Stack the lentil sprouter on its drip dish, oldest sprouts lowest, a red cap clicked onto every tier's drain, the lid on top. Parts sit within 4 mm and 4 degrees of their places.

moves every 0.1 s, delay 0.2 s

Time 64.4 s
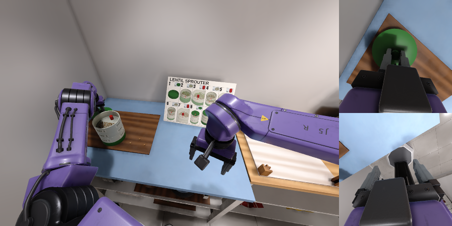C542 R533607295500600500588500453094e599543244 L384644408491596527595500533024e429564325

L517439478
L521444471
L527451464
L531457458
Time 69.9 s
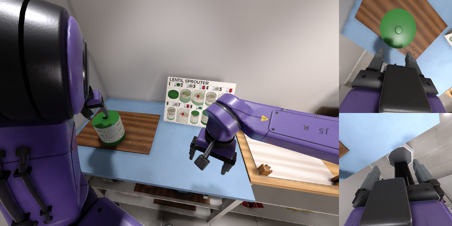C542 R533607295500600500588500453094e599543245 L422601348491596526595500532060e471514270

hold
hold
hold
hold
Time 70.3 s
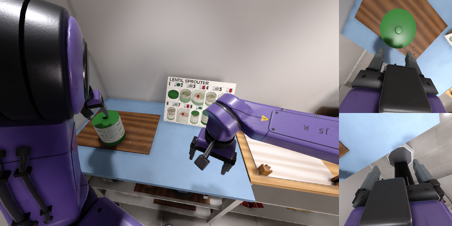C542 R533607295500600500588500453094e599543245 L422601348491596526595500532060e471514270

hold
hold
hold
hold
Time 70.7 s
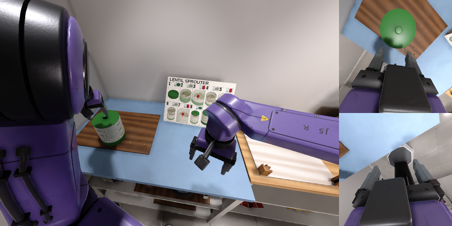C542 R533607295500600500588500453094e599543245 L422601348491596526595500533060e471514270

done
